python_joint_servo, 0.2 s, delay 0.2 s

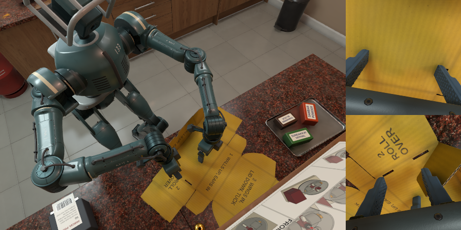R joints 90 35 -91 95 82 -77 -6, 529 -122 70, 23 10 -97, -90 41 -17, 55. L joints 85 7 -92 53 88 -85 46, 578 44 15, 0 0 -100, 1 100 0, 103. Torso joints 258. Base. Camera 713 -310 849, -37 41 -84, 79 62 -5
right.servo_j([1.579, 0.616, -1.594, 1.655, 1.430, -1.348, -0.104])
right.gripper.move(0.055)
left.servo_j([1.488, 0.120, -1.605, 0.924, 1.532, -1.486, 0.802])
left.gripper.move(0.103)
torso.move(0.258)
base.move(0.000, 0.000, 0.000)

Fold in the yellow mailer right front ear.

right.servo_j([1.576, 0.734, -1.606, 1.620, 1.524, -1.370, 0.030])
right.gripper.move(0.051)
left.servo_j([1.449, 0.113, -1.602, 0.896, 1.514, -1.456, 0.782])
left.gripper.move(0.104)
torso.move(0.257)
